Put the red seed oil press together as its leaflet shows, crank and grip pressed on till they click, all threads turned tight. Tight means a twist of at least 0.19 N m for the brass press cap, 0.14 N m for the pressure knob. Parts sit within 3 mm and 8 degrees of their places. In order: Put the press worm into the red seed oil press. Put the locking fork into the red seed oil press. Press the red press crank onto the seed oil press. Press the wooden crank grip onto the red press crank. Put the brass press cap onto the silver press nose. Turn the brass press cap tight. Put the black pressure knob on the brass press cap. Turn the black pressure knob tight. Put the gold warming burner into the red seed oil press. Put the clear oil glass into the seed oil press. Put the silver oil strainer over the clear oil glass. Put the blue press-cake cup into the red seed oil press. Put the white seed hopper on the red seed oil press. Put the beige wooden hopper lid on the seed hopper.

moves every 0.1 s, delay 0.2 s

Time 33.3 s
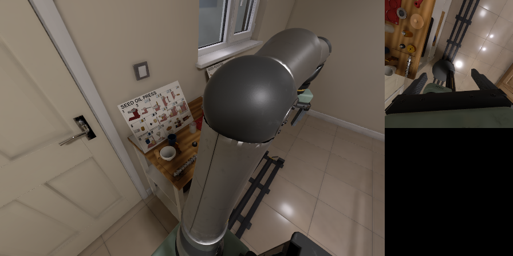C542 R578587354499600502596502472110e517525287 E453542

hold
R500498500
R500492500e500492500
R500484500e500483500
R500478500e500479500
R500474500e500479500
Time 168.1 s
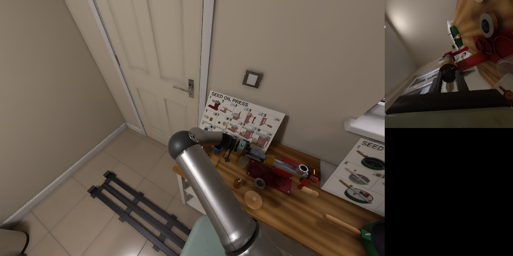C549 R588656336587500450527583548030e492599312 E529549

R500500499545501473500
R500500499528501483500
hold
hold
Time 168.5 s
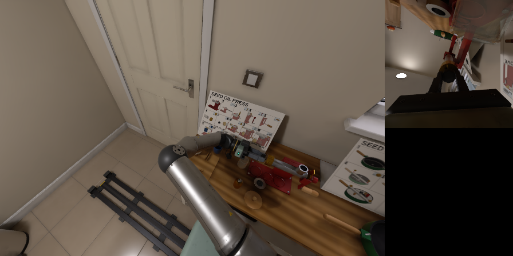C549 R588656336587500450548527584030e484610308 E529549

hold
R500500499500501499514
hold
hold
hold
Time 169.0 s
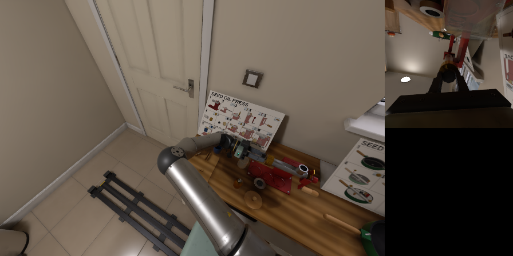C549 R588656336587500450548525584043e484611307 E529549

R500500500488500507500
R500500500468500519500
R500500500455500526500
R500500501452500528500
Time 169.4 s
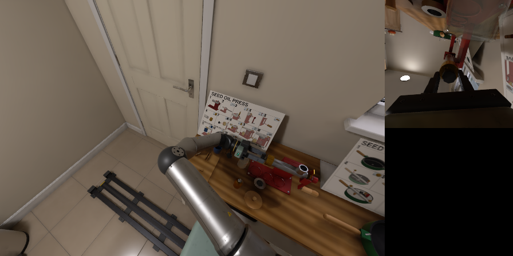C549 R588656336587500450546541579044e487606309 E529549

R500500500451500528500
R501500500451500529500
R500500500451501529500
R500500500452501528500
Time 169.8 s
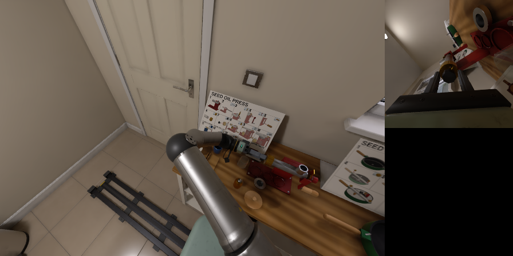C549 R588656336587499450515596524044e497594314 E529549

R500500500452500528500e522484507
R500500500451500529500
R500500500451500529500
R501500500451500528500
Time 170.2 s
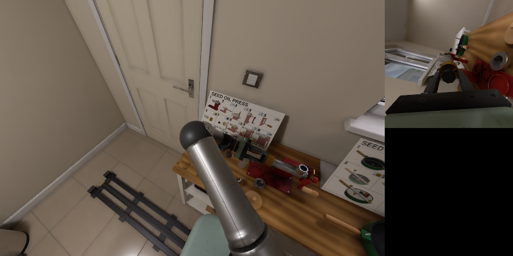C549 R588656336587500450473584453044e507586317 E529549

R500500499451500528500
R500500500451500529500
R501500500451500529500
R500500500451500528500
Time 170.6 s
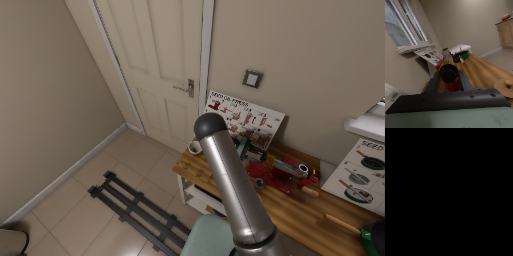C549 R588656336587500450450512414044e518581319 E529549

R500500499451500528500e519496503
R500500500451501529500
R500500500451500529500
R501500500451500528500
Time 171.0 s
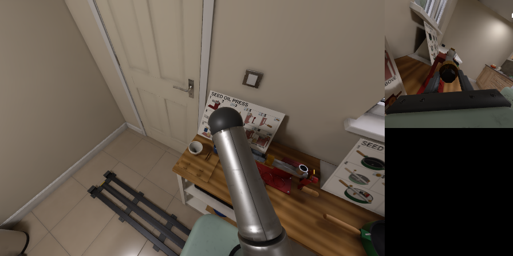C549 R588656336587500450463431437044e528578321 E529549

R500500499451500528500
R500501500451500529500
R500500500451500529500
R501500500451500529500
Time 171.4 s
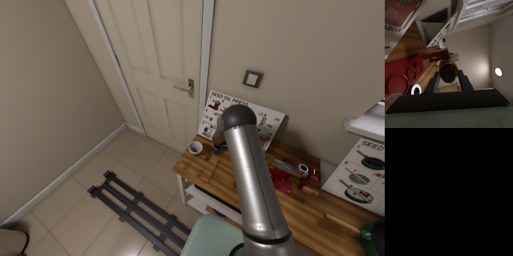C549 R588656336587500450502400505044e537577322 E529549

R501500500462500522477
R500500500482500510500
hold
hold
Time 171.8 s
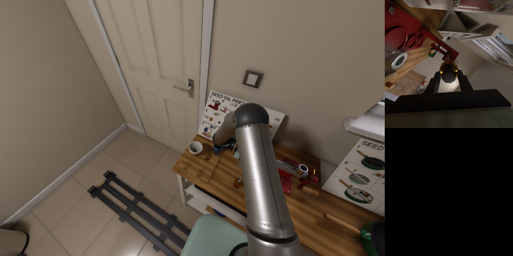C549 R588656336587500450535428561030e543577322 E529549

R499500500511500493500
R499500500530500482500
R499500500543500475500
R500500500547500472500
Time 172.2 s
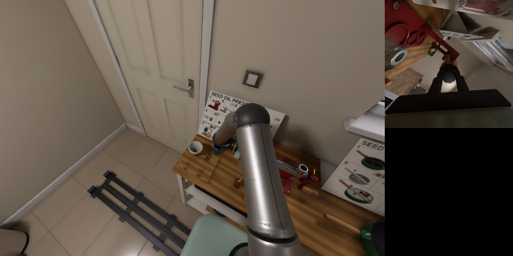C549 R588656336587500450530419551030e541577322 E529549

R500500500547500472500e478502499
R499500500547500472500
R499500500547500472500
R499500500547500472500
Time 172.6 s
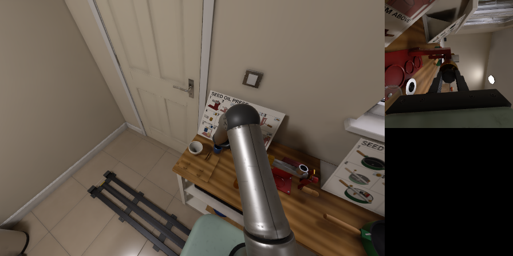C549 R588657336587500450491402484030e532577322 E529549

R499499500547500472500
R499499500547501472500
R499499500547501472500
R499499500547501472500
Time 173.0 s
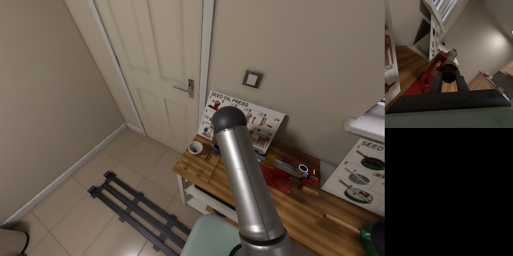C549 R588657336587501450458448426030e524579320 E529549

R499499500547501472500e475511496
R499499500547501472500
R499499500547501472500
R499499500547501472500
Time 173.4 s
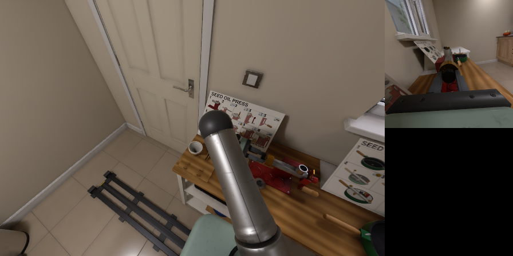C549 R588656336587501451452528417030e514582318 E529549

R499499499547501472500
R499499499547501472500
R499500499547501473500
R499500499547501472500
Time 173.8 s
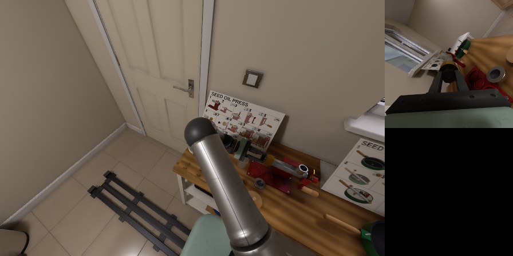C549 R588656336587500451479590462030e504588316 E529549

R499500499547501472500e474524491
R499500499547500473500
R499500499547500472500
R499500499548500472500
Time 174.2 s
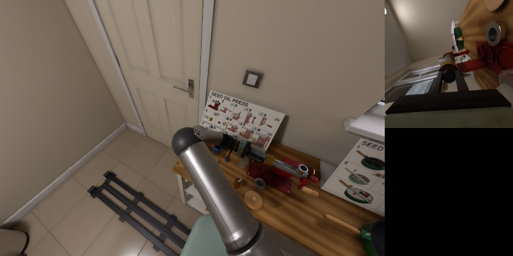C549 R588656336587500450519593532030e493598312 E529549

R499500500540500476500
R500499501527500484500
R499499500518500489500
R499500500514500491500
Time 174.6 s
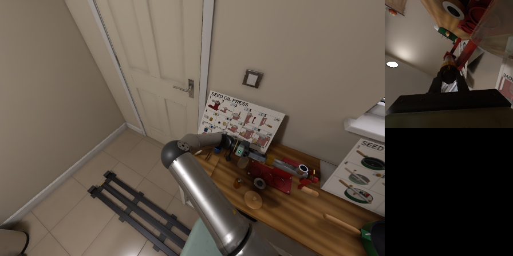C549 R588656336586500450545546577030e486607309 E529549

R499500500511500493500
hold
hold
R500499500501500499514
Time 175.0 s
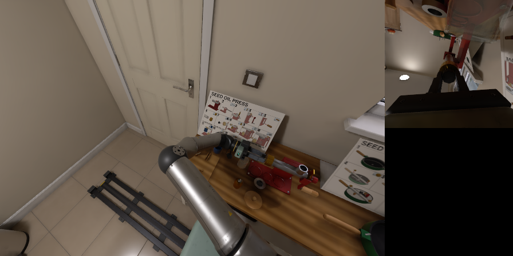C549 R588657336587500450548527583030e485610308 E529549

hold
hold
hold
hold
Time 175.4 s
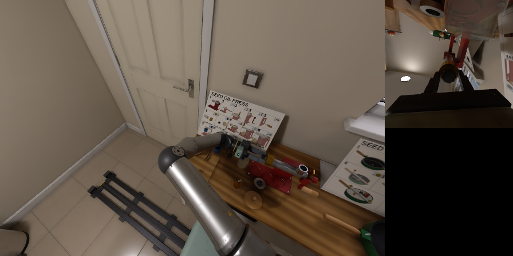C549 R588656336587500450548526584044e485610308 E529549

hold
R499500500489500507500
R498500501477500514500
R497501501466501520500
R497501502458501524500
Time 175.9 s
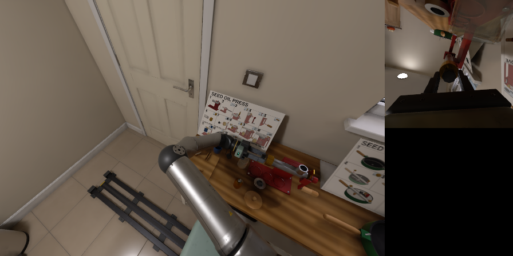C549 R588656336587500450545544578044e486607309 E529549

R497500502455500526500
R496500502455500527500
R496500502455500527500
R497500502455500527500
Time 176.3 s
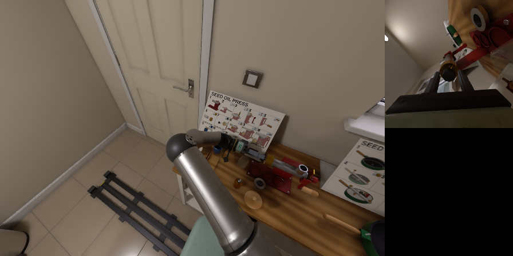C549 R586656337587500450517594528044e495596313 E529549

R497500502454500526500
R497500503454500526500
R497500502454501526500
R497500501455501527500e519489505
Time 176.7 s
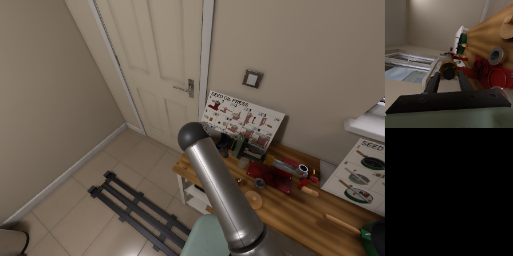C549 R585656338587500450478589460044e505588316 E529549

R496500502455500527500
R494500503456499526503
R488501504463493522500
R478502506473486519503
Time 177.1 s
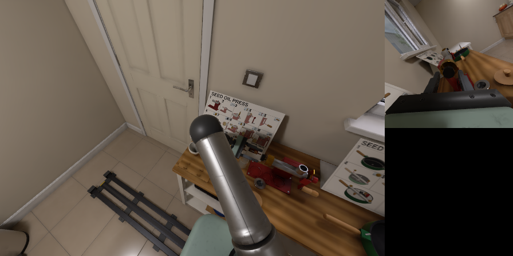C549 R583656339587500450452529417047e513583318 E529549

R466503508486479515500
R460504510497474512504
R456504510502472511500
R455505510502472511500
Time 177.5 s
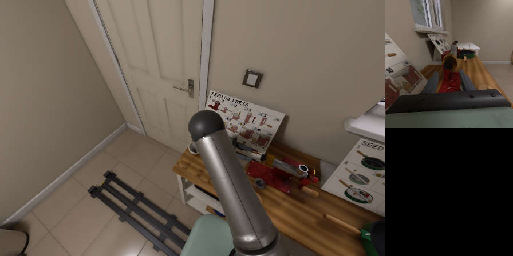C549 R569658342597511478478497403054e508572311 E529549

R454505510500473511500
R453504510498473511503
R453504510497472511500
R453504510496473511500
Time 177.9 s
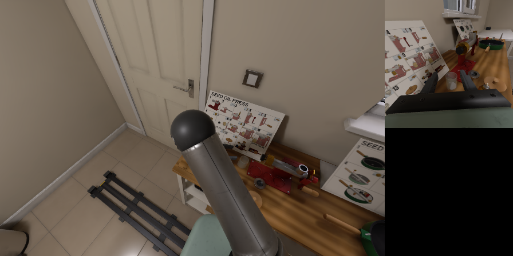C549 R549660347594528519521497402057e500561298 E529549

R451505510494473510500
R451505509494472510500
R451504508494472510500
R450503507493473509503
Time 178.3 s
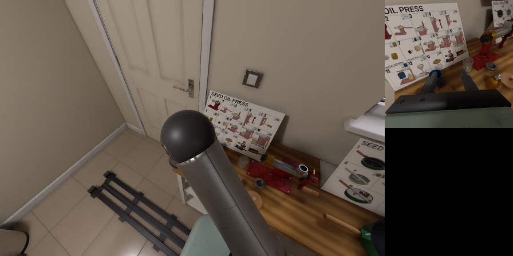C549 R527662351573544552560496420057e499552288 E529549

R449504507492473508500
R448504506491472507500
R450504505490472506500
R450504504490472505500
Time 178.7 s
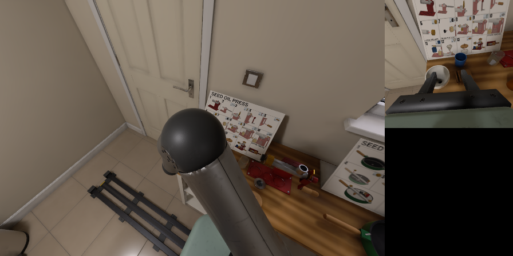C549 R504663354540559570588497452060e502546282 E529549

R453503504490474504500e506493496
R458503503491477503500
R469502502493483503500
R480501502495488502500
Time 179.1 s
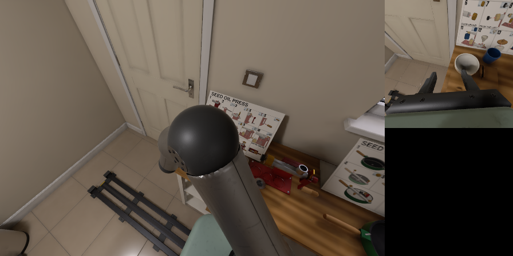C549 R484665355509571570599498490060e505543281 E529549

R490500501498494501500
hold
hold
hold
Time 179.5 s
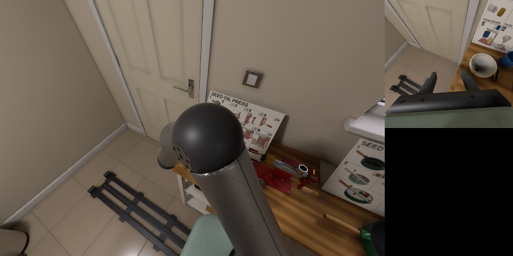C549 R478665355500574567600500500060e506543281 E529549

B500497500
B499490500
B499480500
B500470500
B500460500
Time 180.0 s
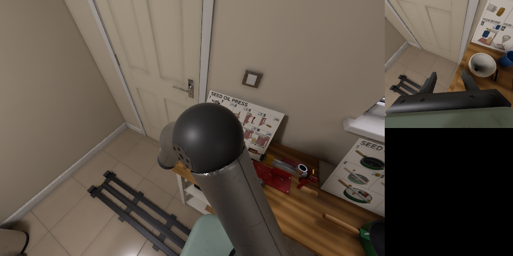C549 R478665355500574567600500500060e508543280 E529549

B500452500
B499445500
B499440500
B500437500
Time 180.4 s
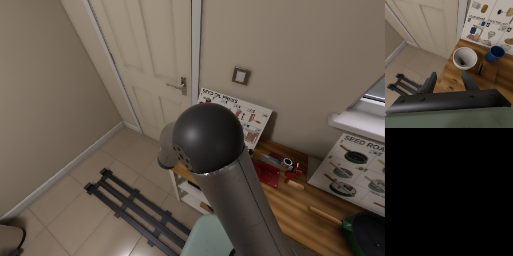C549 R478665355500574567600500500060e509543279 E529549

B499435499
B499434499
B500435500
B500438500
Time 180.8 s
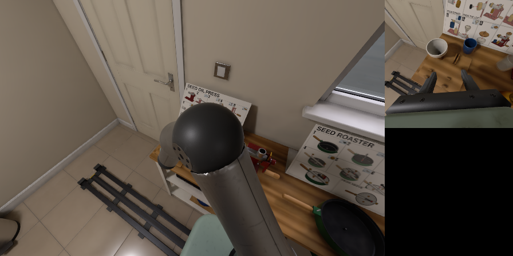C549 R478665355500574567600500500060e510543280 E529549

B499442500
B499448500
B500456500
B500464500
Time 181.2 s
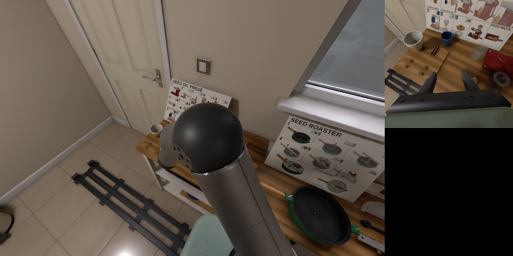C549 R478665355500574567600500500060e509543280 E529549

B500474500
B500484500
hold
hold
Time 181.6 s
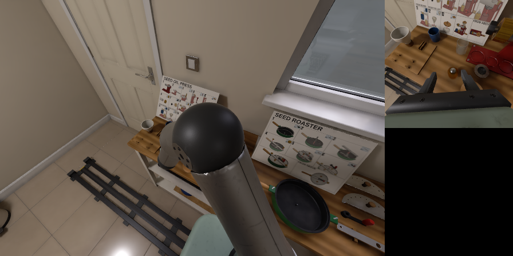C549 R478665355500574567600500500060e506543281 E529549

hold
hold
hold
hold
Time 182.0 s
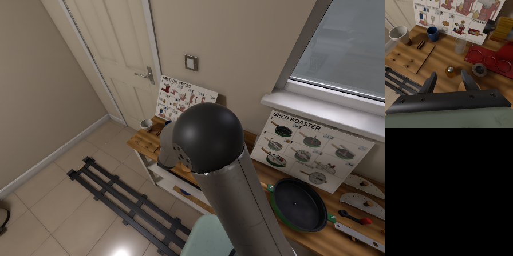C549 R478665355500574567600500500060e506543281 E529549

R502503500
R504506499
R504509501
R502509503
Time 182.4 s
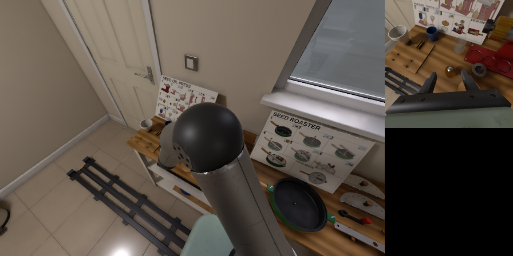C549 R479667355500574567600500500060e506544282 E529549

R500506503
hold
hold
hold
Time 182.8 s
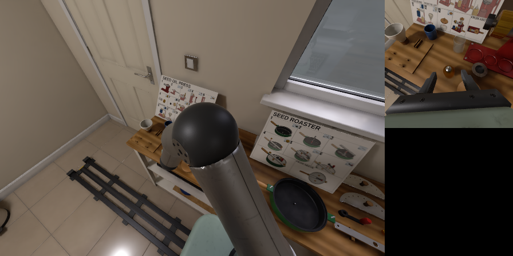C549 R479669356500574567600500500060e506545284 E529549

hold
hold
hold
R499499501
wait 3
R499509503
R499519507
